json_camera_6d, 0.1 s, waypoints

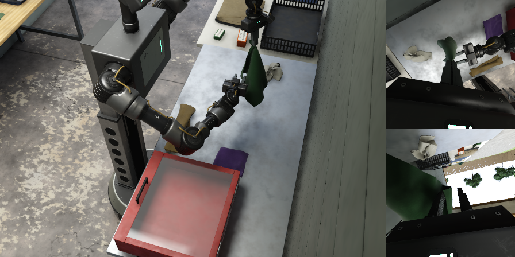R 228 -249 1958, 33 -61 72, -94 -24 23, 32. L 273 -383 1778, 12 74 66, -81 46 -36, 2. Base. Camera 1545, -3 -64 -77
{"right": {"position": [0.228, -0.249, 1.958], "rotation": [-0.033, 0.755, 0.654, -0.945, -0.237, 0.227], "gripper": 0.032}, "left": {"position": [0.273, -0.383, 1.778], "rotation": [0.570, 0.495, -0.656, -0.812, 0.461, -0.358], "gripper": 0.002}, "base": [0.000, 0.000, 0.000]}

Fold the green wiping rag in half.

{"right": {"position": [0.227, -0.248, 1.957], "rotation": [-0.032, 0.757, 0.653, -0.944, -0.238, 0.230], "gripper": 0.032}, "left": {"position": [0.273, -0.383, 1.778], "rotation": [0.576, 0.491, -0.653, -0.807, 0.466, -0.362], "gripper": 0.000}, "base": [0.001, 0.000, 0.000]}
